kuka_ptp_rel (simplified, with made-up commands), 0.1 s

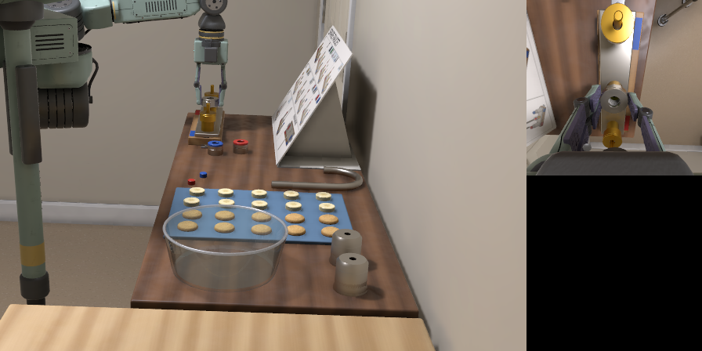R joints -70 107 82 94 73 96 -81, 713 188 88, 1 0 -100, -82 57 -1, 43. Torso joints 618. Base. Camera -377 -1419 558, 59 74 -33, 79 -61 5

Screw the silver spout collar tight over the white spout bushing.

PTP_REL {A1 0.00, A2 -0.85, A3 -0.79, A4 0.10, A5 0.73, A6 0.62, A7 10.94}
GRIP(31.8)
